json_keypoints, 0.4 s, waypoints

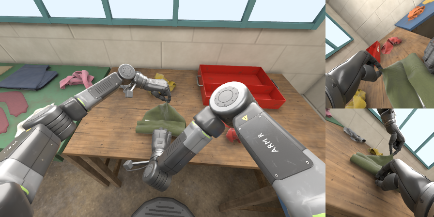R 406 49 819, 54 0 -84, 84 0 54, 3, tips 15 38 124, 21 56 126, 4 56 125, -12 56 122, -27 58 110. L 553 21 914, 3 -40 -92, -6 91 -40, 0, tips 7 -44 122, 17 -54 124, 7 -45 63, -10 -43 56, -22 -42 51. Base. Head 4 46. Camera 94 7 1378, 66 5 -75, 7 -100 0
{"right": {"points": [340.4, 48.7, 920.1, 396.1, 48.7, 813.2, 415.2, 48.7, 825.5], "thumb": [14.8, 38.0, 124.3], "index": [21.1, 55.9, 125.6], "middle": [4.1, 55.5, 125.2], "ring": [-12.5, 56.5, 121.9], "little": [-27.2, 58.4, 109.6]}, "left": {"points": [550.0, 68.7, 1023.5, 552.5, 29.8, 909.6, 553.8, 11.5, 917.6], "thumb": [7.5, -44.4, 121.9], "index": [16.7, -53.8, 124.1], "middle": [6.7, -44.9, 62.9], "ring": [-9.9, -43.1, 55.8], "little": [-22.1, -42.3, 50.7]}, "base": [0.0, 0.0, 0.000], "head": [0.070, 0.804]}

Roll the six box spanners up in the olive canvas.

{"right": {"points": [340.7, 48.8, 920.4, 396.1, 48.7, 813.3, 415.5, 48.7, 825.8], "thumb": [14.6, 37.9, 124.6], "index": [21.1, 55.7, 125.6], "middle": [4.1, 56.4, 124.5], "ring": [-12.5, 56.4, 121.9], "little": [-27.3, 58.7, 109.6]}, "left": {"points": [534.4, 61.5, 1039.8, 535.9, 32.6, 922.9, 537.1, 13.7, 929.3], "thumb": [17.6, -66.8, 111.5], "index": [21.0, -31.9, 113.1], "middle": [6.7, -44.9, 63.0], "ring": [-10.0, -43.2, 55.7], "little": [-21.8, -42.4, 50.7]}, "base": [0.0, 0.1, 0.000], "head": [0.072, 0.804]}
